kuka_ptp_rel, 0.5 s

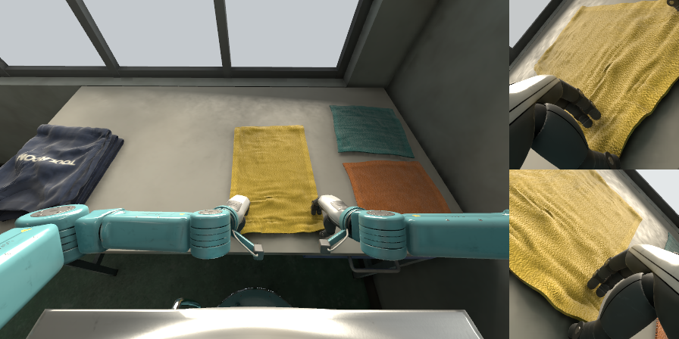R joints 62 58 -99 138 11 -73 90, 353 -181 773, -6 5 -100, 99 9 -5, 49, tips 15 15 124, 21 79 125, 4 79 125. L joints 51 27 -87 127 9 -93 78, 352 39 773, -5 1 -100, -98 22 5, 49, tips 15 -14 124, 21 -79 126, 4 -79 126. Torso joints 262. Base. Head 0 55. Camera 159 0 1306, 57 0 -82, 0 -100 0

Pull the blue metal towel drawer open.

R: PTP_REL {A1 1.98, A2 0.21, A3 1.05, A4 1.74, A5 9.81, A6 -2.23, A7 -2.34}
R: GRIP(50.3)
L: PTP_REL {A1 0.76, A2 -1.75, A3 1.88, A4 0.51, A5 8.49, A6 -4.10, A7 -0.18}
L: GRIP(50.2)
